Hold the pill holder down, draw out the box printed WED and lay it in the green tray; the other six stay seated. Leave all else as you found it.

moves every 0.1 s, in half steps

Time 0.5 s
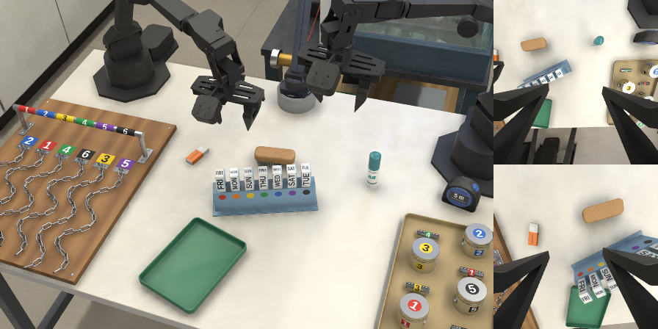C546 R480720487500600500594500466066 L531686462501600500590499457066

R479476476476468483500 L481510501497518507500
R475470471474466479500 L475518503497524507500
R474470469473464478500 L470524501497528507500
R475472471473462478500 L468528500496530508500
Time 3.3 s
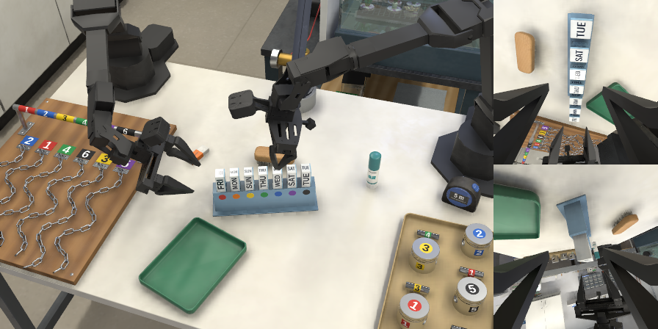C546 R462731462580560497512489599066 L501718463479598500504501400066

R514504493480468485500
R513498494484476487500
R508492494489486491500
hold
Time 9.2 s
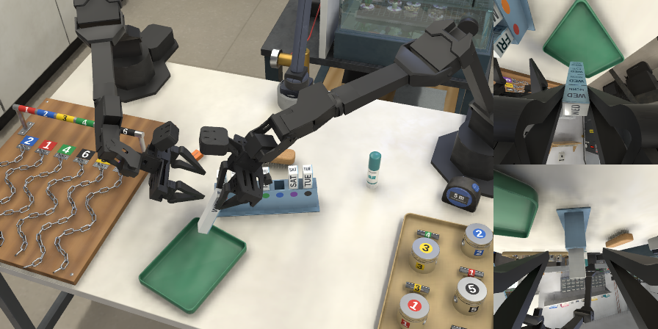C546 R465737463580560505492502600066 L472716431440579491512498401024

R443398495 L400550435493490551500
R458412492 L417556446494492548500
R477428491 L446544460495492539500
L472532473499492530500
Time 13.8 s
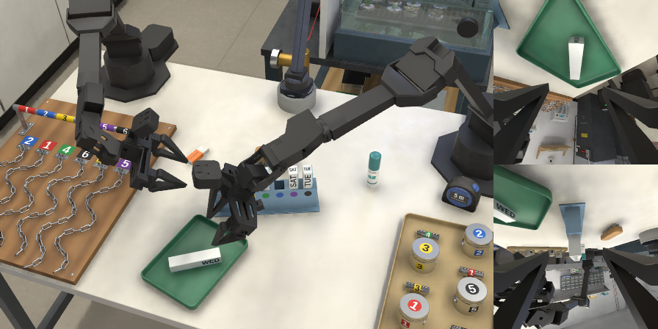C546 R457728463580560506492501600066 L468730426441580489520501402066

hold
hold
hold
hold
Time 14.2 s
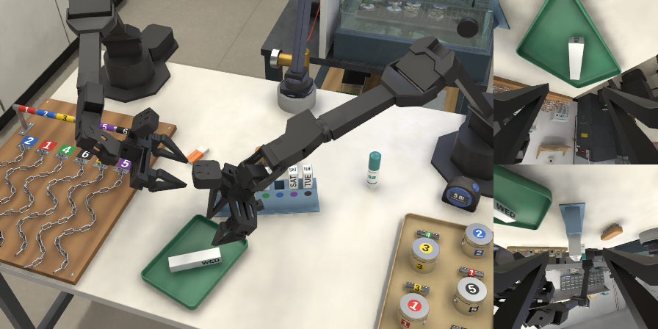C546 R457728463580560506492501600066 L468730426441580489520501402066

done
